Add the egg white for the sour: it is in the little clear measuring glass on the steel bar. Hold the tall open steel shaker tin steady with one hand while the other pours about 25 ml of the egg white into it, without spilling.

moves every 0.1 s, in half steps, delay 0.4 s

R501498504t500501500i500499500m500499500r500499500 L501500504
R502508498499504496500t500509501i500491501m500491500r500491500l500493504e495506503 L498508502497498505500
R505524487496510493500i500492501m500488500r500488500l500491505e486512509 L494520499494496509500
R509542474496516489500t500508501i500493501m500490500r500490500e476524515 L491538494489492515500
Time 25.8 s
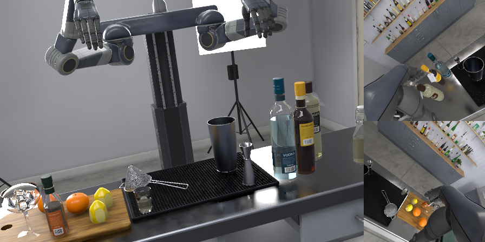C516 R431520574500600500525500403096t515488623i521606624m504606625r487607622l472604602e385531621 L557530594500600500475500597096t515512623i521394624m504394625r487393622l472396602e592525668

R511554463493522483500t500505500i500495500e471528520 L486552493486488521500
R513564454492526479500t500506501i500497500m500501500e470532522 L484562491485488526500
R513568453492526479500t500513501i500494501m500498500 L486566491483486526500
R513568454492528479500t499500500i500500499m500499500 L486568493481486526500
R515570454492528479500t500497500i500501500e506564501 L485568495481486528500
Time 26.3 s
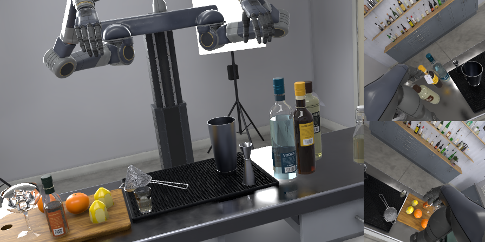C516 R433526569507600498516497401083t515498624i521596626m504594625r488595622l472596607e382534623 L555537592491599494471503596096t515512623i521394624m504394625r487393622l472396602e593530669

R517568452490528480500t500494499e514570499 L485568495483486528500
R517568452490528480500i500501500 L484568493483486526500
R515568454492528479500 L484568493483486526500e483588536
R515568454492526479500 L482568493481488526500
R515570454492526479500 L482568493481486526500
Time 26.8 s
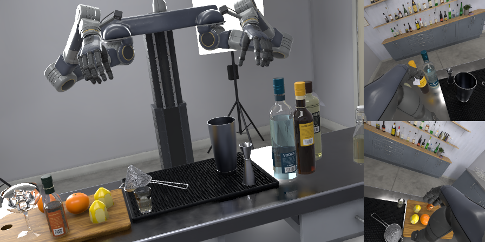C516 R437545555524596486489489401076t515502625i521593625m504593625r488594622l472595607e379547626 L550555589469592475457509590096t515512623i521394624m504394625r487393622l472396602e595553675

R515570452492528479500 L482568493483486526500
R515570454490528480500e531550504 L484568493483486526500
R515570454490528480500e531546504 L482568491481486526500
R516570456492528479500e537544503 L480568492481486528500
R518572456492528479500e543542500 L480570490483486528500
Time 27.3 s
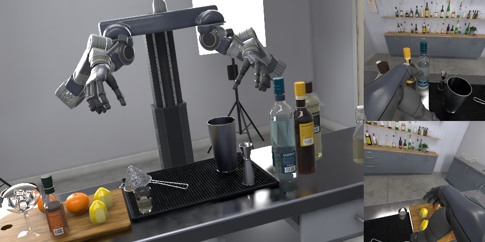C516 R442564540537588472461487409078t515500624i521593625m504593625r488594622l472595607e385565626 L545574585452576456443511581096t515512623i521394624m504394625r487393622l472396602e589579686

R518572456492528479500e545538501 L479568488483486526500
R516574458492528479500e547534499 L478568484483486526500
R514572460490528480500e547528499 L476564482483486526500
R515570464492528481500 L476560480483486526500
R513560475493524483500 L478548482486490521500
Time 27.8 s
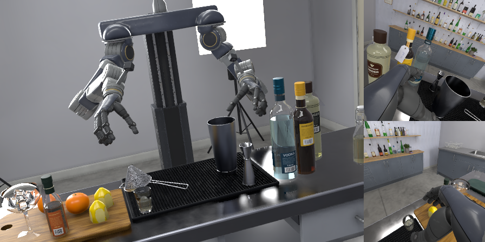C516 R447584526544577454436491423078t515500624i521593625m504593625r488594622l472595607e395578627 L539592581442553438430508571096t515512623i521394624m504394625r487393622l472396602e569602699

R509548484493518487500 L483534485489492516500
R505528493496510493500 L490518490492494510500
hold
hold
hold
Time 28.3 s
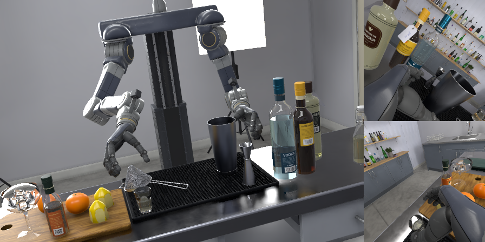C516 R451603516544566439419499441078t515500624i521593625m504593625r488594622l472595607e407585628 L533607575441529425422501562096t515512623i521394624m504394625r487393622l472396602e547612706

R500498502
hold
hold
L501498506
hold
hold
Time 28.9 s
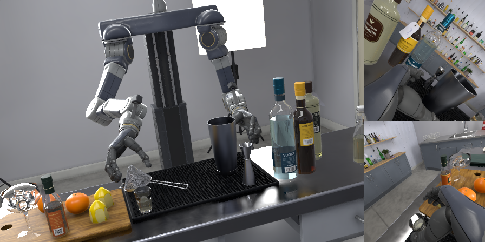C516 R451605515543564437418500443078t515500624i521593625m504593625r488594622l472595607e409587628 L531608574441526423421500561096t515512623i521394624m504394625r487393622l472396602e544612706

hold
R504508497 L494502493
R507518493 L486506482
R508528488 L480510471
R507534486 L474512464
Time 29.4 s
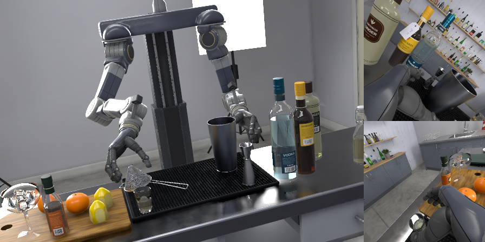C516 R451605515543564437418500443078t515500624i521593625m504593625r488594622l472595607e409587628 L532608574441526423421500561096t515512623i521394624m504394625r487393622l472396602e544612706

R511540485 L467512458
R511542485t500505500i500496500m500496500r500496500l501498501e522490485 L465514458
R512538487t500506500i500495500m500495500l501497501 L468512464
R508532490i500495500m500495500r500495500l500496501 L473508469
R507522494t500505500i500495500m500495500r500495500l500497501 L481506477
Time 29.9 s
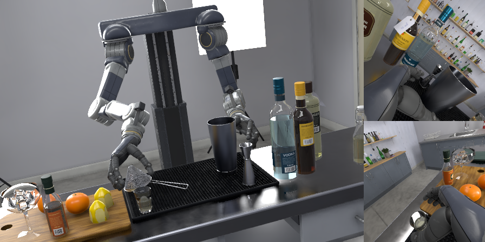C516 R453611512543564437418500443078t515500624i521593625m504593625r488594622l472595607e412586627 L527610568441526423421500561096t515512623i521394624m504394625r487393622l472396602e545612700

R504514497t500502500i500499500m500499500r500495500l500495501 L487504488
Rt500508500i500496500m500498500 L495500497
Rt500503500i500498500 L498498500
R501498504t501509500i500494500m500497500
Rt500503500i500496500m500496500r500496500l500496500 Lt500496501i500504501m500504500r500504500l500503502
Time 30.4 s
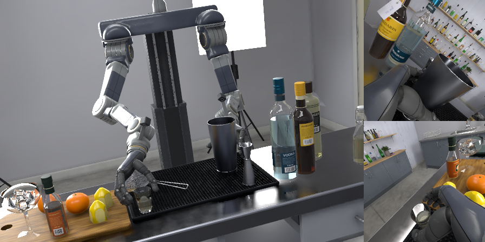C516 R456621508543564437418500443066t515507624i521587625m504587625r488588622l472591608e417585624 L519614557441526423421500561096t515512623i521394624m504394625r487393622l472396602e542610689

Rt500504500i500495500m500495500r500495500l500495500 Lm500505500r500505500
Rt500503500i500495500m500495500r500495500l500495500 Lt500496501i500506501m500505500r500505500l500503502
Rt500503500i500495500m500495500r500495500l500495500 Lt500493500i500506500m500505500r500505500l500504502
Rt500503500i500495500m500495500r500495500l500495500 Lt500494500i500505500m500505500r500505500
Rt500503500i500495500m500495500r500495500l500495500 Lt500495500i500504500m500505500r500505500l500503501
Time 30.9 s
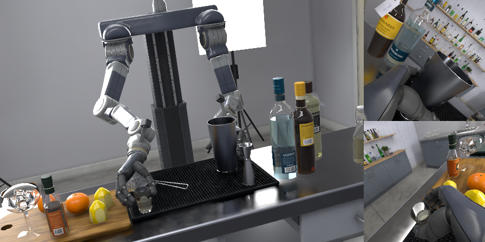C516 R456622508543564437418500443053t515515624i521581625m504584625r488584622l473586609e418585624 L518614556441526423421500561096t515511623i521396625m504395625r488394622l472396603e541610688

Rt500503500i500495500m500495500r500495500l500495500 Lt500495500i500505500m500505500r500505500
Rt500499500i500499500m500495500r500495500l500495500 Lt500494500m500505500r500505500
Rm500495500r500495500l500495500 Lt500495500i500499500m500505500r500505500l500506503
Rt500501500i500499500m500499500r500495500l500496500 Lt500495500m500505500r500505500l501514504
Rt500509499i500495499m500499499 Lt500499500i500501500m500501500r500505500l501511503
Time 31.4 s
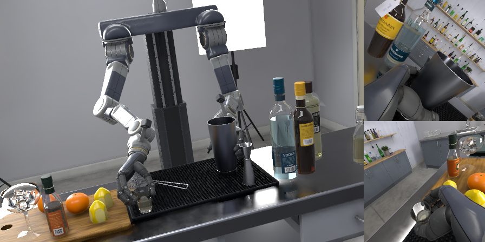C516 R456622508543564437418500443042t515518624i521574625m504576625r488576622l473577609e418585624 L518614556441526423421500561083t515502624i521404625m504403625r488403622l472402606e541610688

Rt501516498i500492499m500498499 Lt500493500i500506500m500502500r500501500l500501501
Rt501519496i500490498m500496498 Lt500486500i500509501m500504500r500502500
Rt501517496 Lt500481500i500509501m500505500
R500496502t501517496i499488497m500493498r500498500l500498500 Li500509501m500505500r500503500
R500490502i499488498 Lt500482499i500511500m500507499l501502500
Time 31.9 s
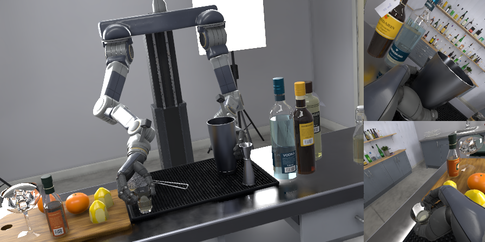C516 R456622508543564437418500443040t515518624i521573626m504572626r488568622l472570609e418585624 L518614556441526423421500561075t516497624i521405625m504408625r488410621l473415610e541610688

R501482504m500493499
R499470504
R500460502 Lm500506500
R500454502
R499454504
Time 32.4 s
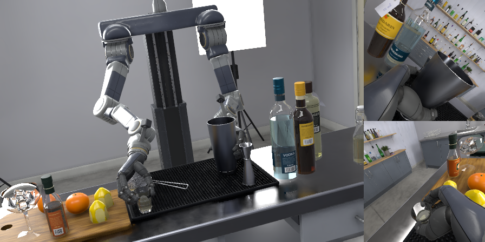C516 R456622507543564437418500443037t515521624i521573625m504572625r488566622l472568609e418585624 L518614556441526423421500561072t515495624i521408625m504408625r488410621l472411609e541610688

R499470504
hold
hold
hold
hold
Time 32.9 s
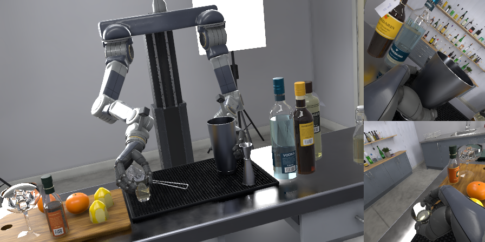C516 R456612508543564437418500443037t515521624i521573626m504572626r488566622l472568609e416583623 L518614556441526423421500561072t515495624i521408625m504409625r488410621l473413609e541610688

R501496504
R501496506
hold
hold
hold
R503468505500494500500e489488494
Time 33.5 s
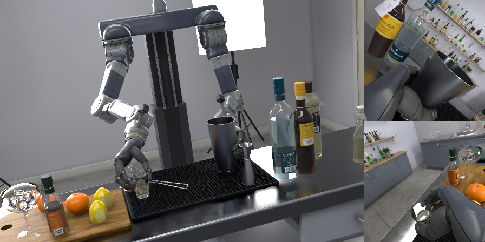C516 R456611508543564437418500443037t515521624i521573626m504572626r488566622l472568609e416583623 L518614556441526423421500561072t515495624i521408625m504409625r488410621l473412609e541610688

R510436510500486500500e476484493
R523418522500476500500e473484495
R539416533500468500500e471484498
R548424537499464504500
R551440539498462511500
R551452539499464515500
